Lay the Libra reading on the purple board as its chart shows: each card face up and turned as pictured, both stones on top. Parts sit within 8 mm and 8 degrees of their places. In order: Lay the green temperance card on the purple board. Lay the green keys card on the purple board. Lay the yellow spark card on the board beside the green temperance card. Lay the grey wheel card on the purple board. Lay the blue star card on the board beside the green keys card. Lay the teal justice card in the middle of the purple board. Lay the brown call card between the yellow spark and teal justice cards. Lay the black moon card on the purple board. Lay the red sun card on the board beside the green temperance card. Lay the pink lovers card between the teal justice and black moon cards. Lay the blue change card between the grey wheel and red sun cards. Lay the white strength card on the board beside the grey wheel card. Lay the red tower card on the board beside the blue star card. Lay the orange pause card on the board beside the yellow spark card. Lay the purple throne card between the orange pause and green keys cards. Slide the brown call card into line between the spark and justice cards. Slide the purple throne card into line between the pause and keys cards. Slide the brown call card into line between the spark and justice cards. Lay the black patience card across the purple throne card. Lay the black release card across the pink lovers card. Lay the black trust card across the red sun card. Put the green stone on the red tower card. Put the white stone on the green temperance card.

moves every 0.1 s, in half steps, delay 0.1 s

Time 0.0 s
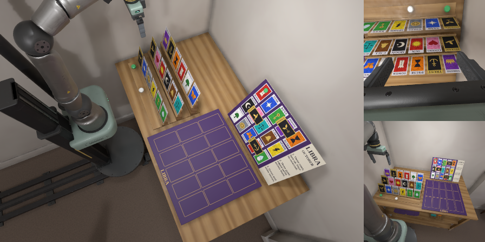C567 R449665432500600500459500591110e385618369

hold
R500506500
R500520500e500518500
R500534500e500536500
R500544500e500542500
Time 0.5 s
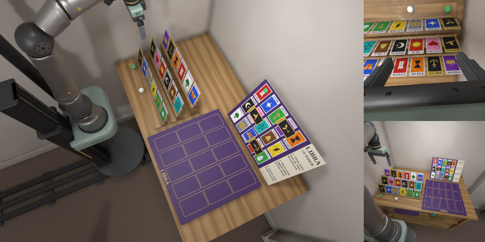C567 R449670432500600500459500591110e385621369

R500548500e500540500
R500544500e500540500
R500538500e500540500
R500528500e501540502
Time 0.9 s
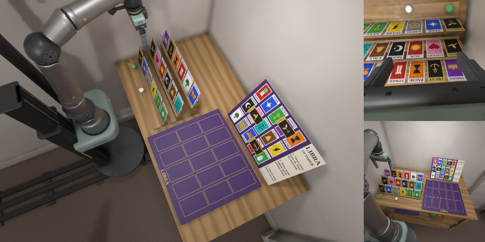C567 R449679432500600500459500591110e385630369

Re501526502
hold
hold
hold
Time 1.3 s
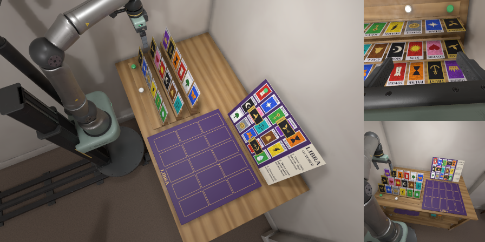C567 R449681432500600500459500591110e385634369

hold
R502506481
R504512462501500497462
R514528442503500492500
R523546430505500488500
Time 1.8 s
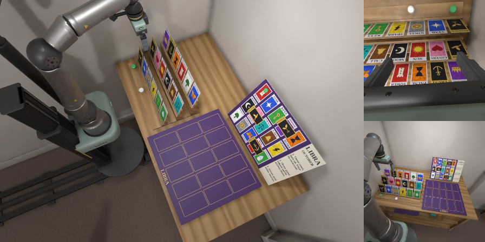C567 R450683427502600501459500591089e381633365

R531556424506502486500
R538560428507502483500
R543560429508502480500
R546560430507502479500
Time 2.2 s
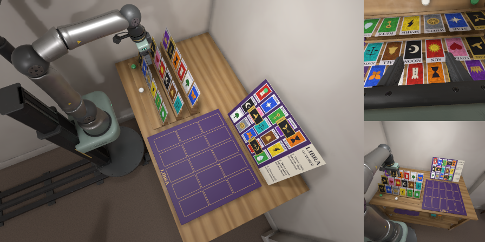C567 R458696410513599506460500591072e372633359

R546558430508500480500
R546556430508500480500
R542556428508502480500
R537556426508502480500
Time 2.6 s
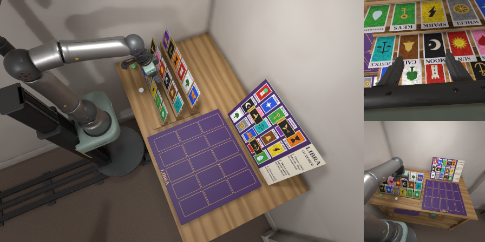C567 R467707397526596512460500592072e369633356

R526556422508502480500
R514554420507502479500
R500552420508502480500
R490550422507500483500
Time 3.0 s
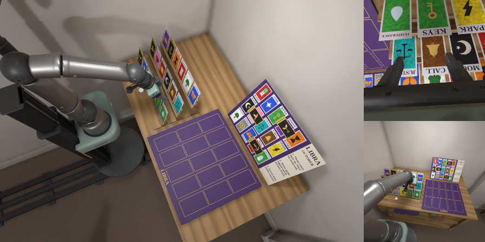C567 R473721377542589518461500592072e365634352

R486544440503500487500
R487538460501502493500
R499532480
R510526497
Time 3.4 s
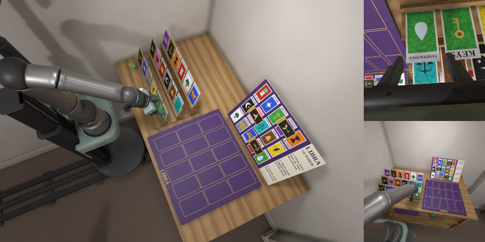C567 R470731365549585520462500592072e365634349

R508516503
hold
hold
hold
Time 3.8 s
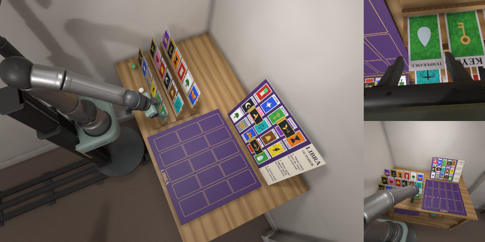C567 R472733366549585520462500593072e367634350

R504504503
R506510504
R507512505
R506512504
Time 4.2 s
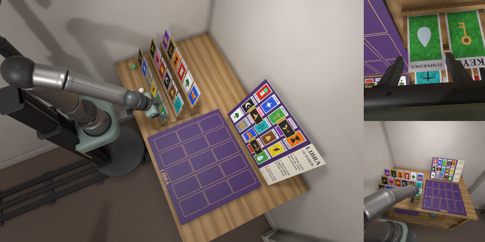C567 R473735366549585520462500593072e370634351

hold
hold
hold
R504508503
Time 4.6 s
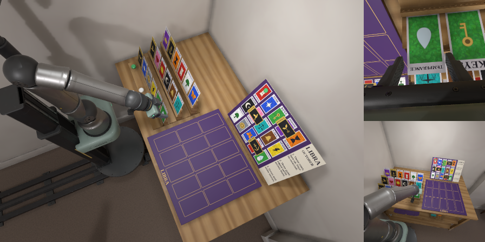C567 R473736366549585520462500593072e371633351

R509516504
R509518504
R508514503
R505508502
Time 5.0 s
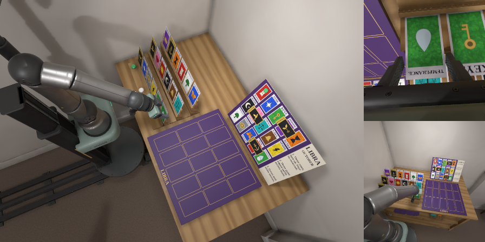C567 R475739367549585520462500593072e374633352

R503504501
hold
hold
R498500501500500500493
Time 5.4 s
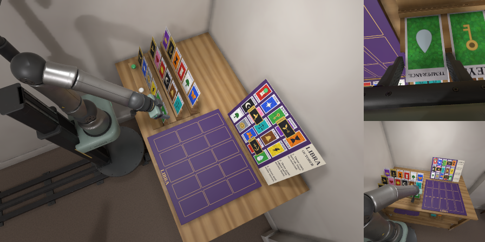C567 R475740367549585520462500593072e376633353

hold
R500500500
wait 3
R501478502
R500458500
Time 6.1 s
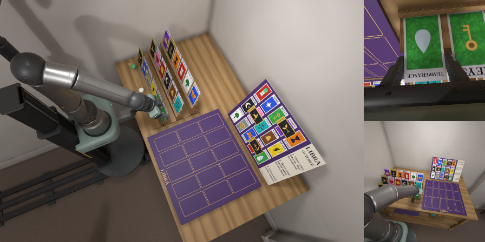C567 R475739367549585520462500593067e374633353

R496454491
R496460482
R505474455499498503500
R519488426498498505500
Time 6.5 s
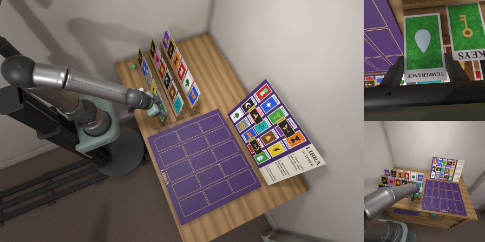C567 R474730364549585520462500592067e368634350

R528498408497500508500
R530504403496500511500
R532510402495500513500
R532514402493500513500
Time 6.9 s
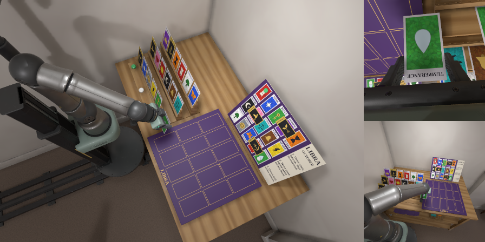C567 R481730344543589519461499592067e383633357

R532514402493500513500
R532514402495500512500
R533514401495500512500e609530508
R532512402493500513500
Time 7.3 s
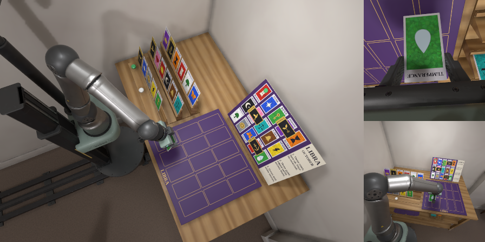C567 R488733322534593515461500592067e408638363

R531512400493500513500
R532512402495500512500
R532510402495500512500
R532508402495500512500e581556457
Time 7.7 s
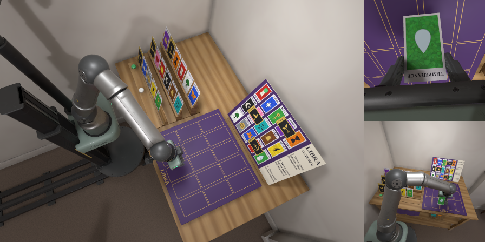C567 R495735300524596511460500592067e428648357

R531510400495500512500e575562449
R532510402495500512500e565564441
R532510402495500512500e558568433
R532514402494498510500e550572426
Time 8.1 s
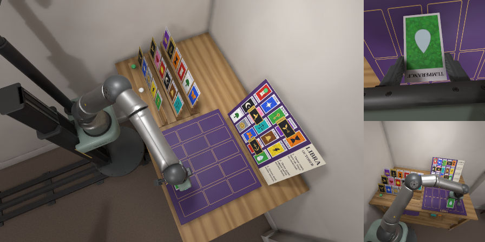C567 R502737278514599507460499592067e444663344

R530518407494498510500
R527522415496500509500
R522526440496500504500
R514526464
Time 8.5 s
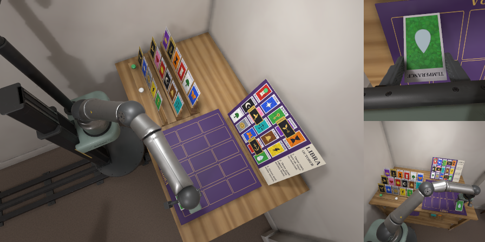C567 R508742258506600504459499591067e451679327

R506514486
R502506495500502500500
hold
hold
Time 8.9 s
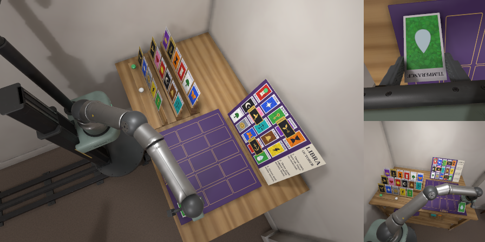C567 R509744255506600503460500592067e451681325

R505514502
R512528505
R520536508
R526536512
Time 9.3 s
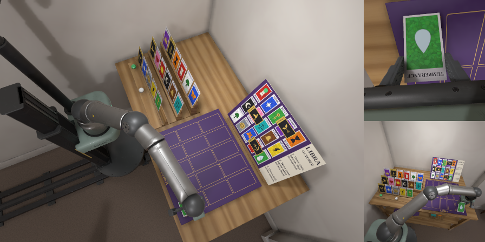C567 R511748256506600503460500592067e453684326

R526540512
R522540509
R516534505
R512530505
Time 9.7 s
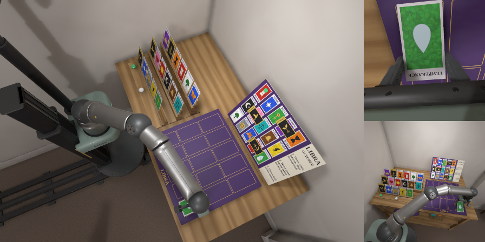C567 R516757258506600503460500592067e455689325

R506516504
R503506501500500500509
hold
hold
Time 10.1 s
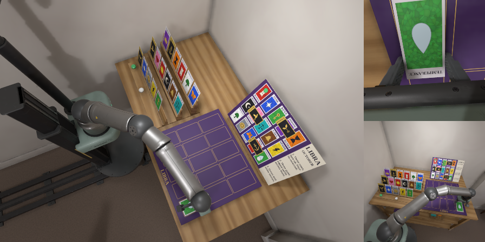C567 R518760259506600503460500592076e456690325

hold
hold
hold
R497478504
R491456513e494474519
